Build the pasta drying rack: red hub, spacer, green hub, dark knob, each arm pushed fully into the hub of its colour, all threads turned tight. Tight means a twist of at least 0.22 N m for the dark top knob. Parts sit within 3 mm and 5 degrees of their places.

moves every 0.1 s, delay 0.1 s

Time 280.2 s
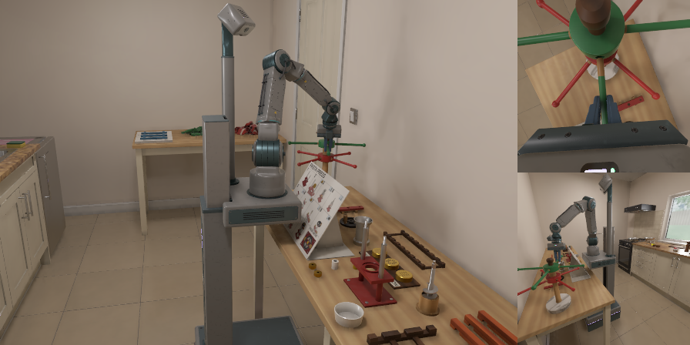C517 R584623749503596526599500489011e518519696

R503501502497500471500
R503499501497500463500
R503499501497500461500
R503498501498500470500
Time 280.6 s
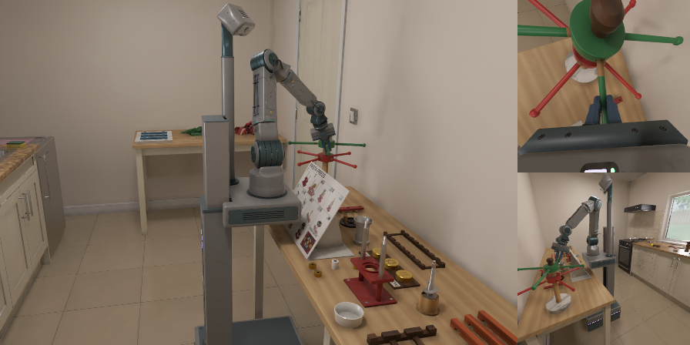C517 R586624749545587521589456490011e499521699

R500499501500500500500e496502503
R499501501502500529500e546488491
R499501501504499545500e562491496
R496500502504499547500
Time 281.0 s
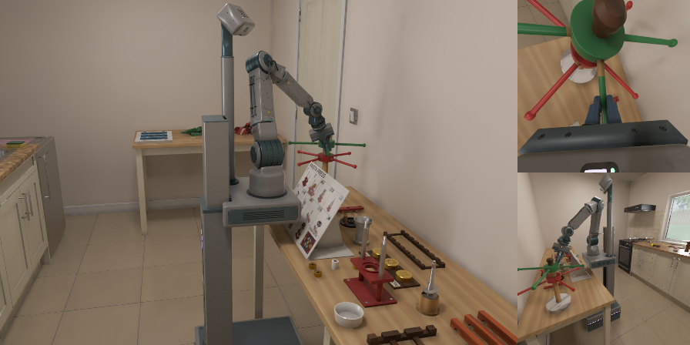C517 R585624750531592522595470490011e501521700

R495498503505501546500
R496497503505500547500e563524524
R497497503506500547500
R498498503504501536500
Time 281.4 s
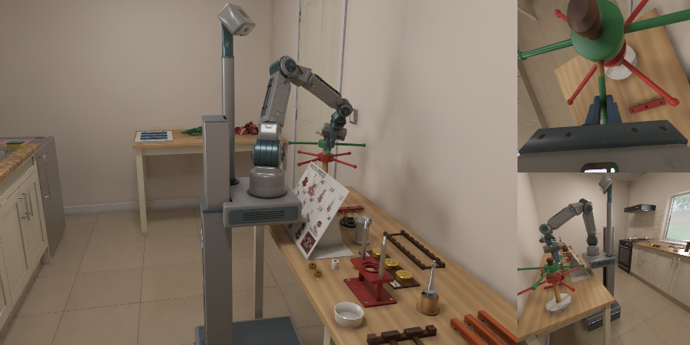C517 R583623750469591529593535491011e526526705

R500500502501501504500
R502501501498501472500
R502500501496501455500e435469479
R503500502496500453500
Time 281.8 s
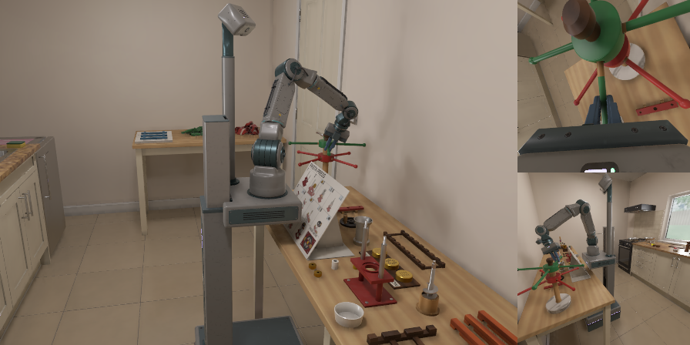C517 R584624750481594528597522489011e524525705

R504501502496499455500
R504500502497499455500e436497493
R504500502496499454500
R503498502497499461500
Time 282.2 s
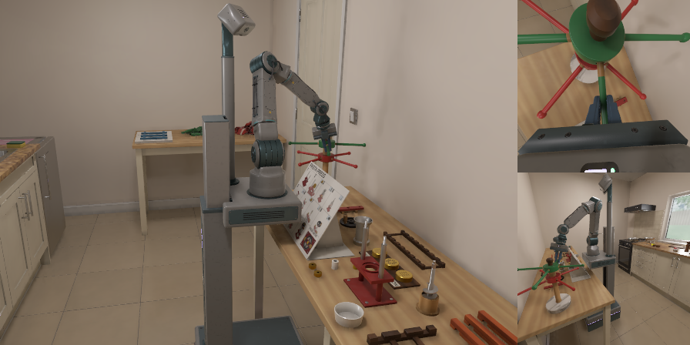C517 R586624750534591522594468489011e505522701

R500499502499499492500
R498501502502499524500
R499501501503498541500
R497500503504499543500
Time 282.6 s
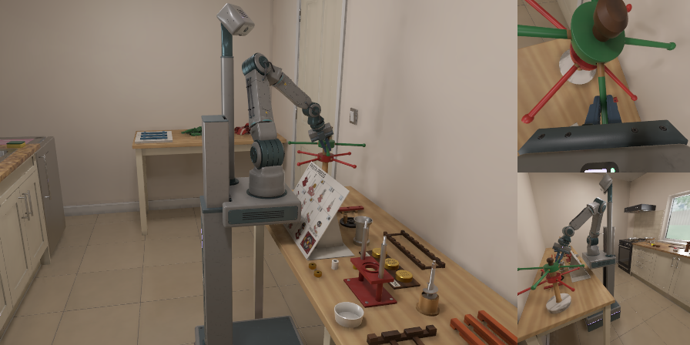C517 R585624751527594522596475490011e505522701

R496499504504501543500
R496498503505501545500
R497497503506501546500e565529523
R497497503505501544500
